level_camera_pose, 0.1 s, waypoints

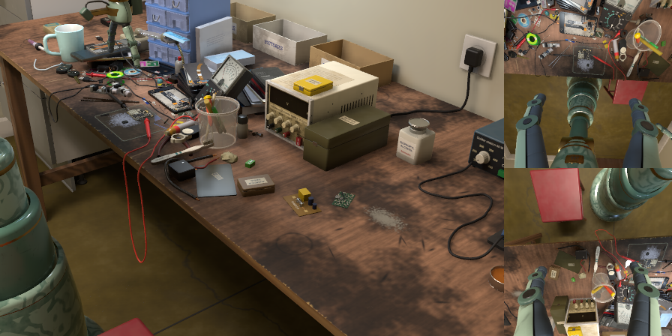R -220 369 1039, 0 100 0, -61 0 79, 83, tips 0 -50 96, 0 49 97. L -269 279 1308, 0 100 0, 61 0 -80, 83, tips 0 50 96, 0 -49 97. Camera 625, 1 50 87, 100 -1 0
R445592510500600500439500579083t500500500i500500500 L433570577500600500561500420083t500500500i500500500

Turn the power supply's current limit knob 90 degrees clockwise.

R445603510500600500439500579083 L433582578500600500561500420083
